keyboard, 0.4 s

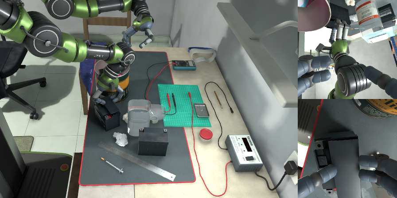R -117 768 803, -1 100 0, 84 1 54, 30, tips 0 -24 129, 12 23 130, -12 23 130. L -20 573 946, -28 57 -77, 86 -21 -47, 46, tips 0 32 129, 12 -31 131, -12 -31 130. Base. Camera 862, 5 67 74, 100 -7 0

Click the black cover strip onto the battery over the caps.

R> d1 f6 w1 x15 L> x1
